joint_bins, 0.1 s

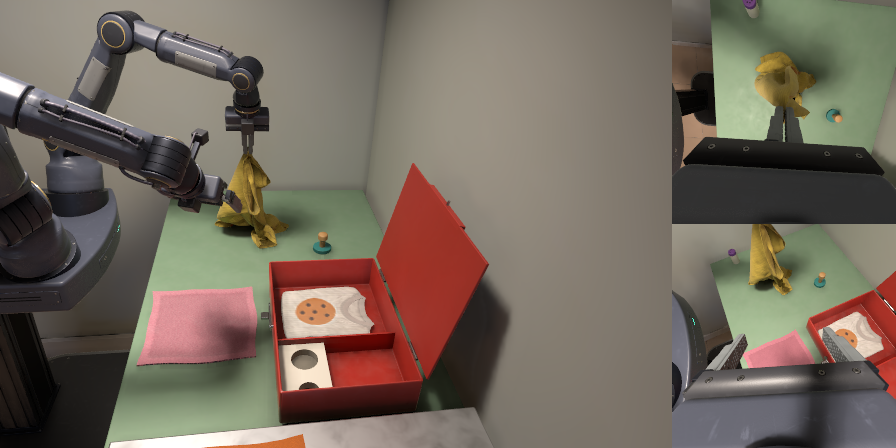R joints 41 10 30 102 23 61 -95, 451 -214 319, 25 66 -71, 94 -35 0, 110. L joints -37 42 -24 69 -18 83 111, 531 123 304, 0 26 -96, 100 0 0, 3. Torso joints 530. Base. Camera 529 -1135 815, 18 84 -51, 98 -16 7

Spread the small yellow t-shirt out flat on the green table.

127 128 127 127 128 128 128 255 128 128 128 128 128 128 128 7 135 128 128 128
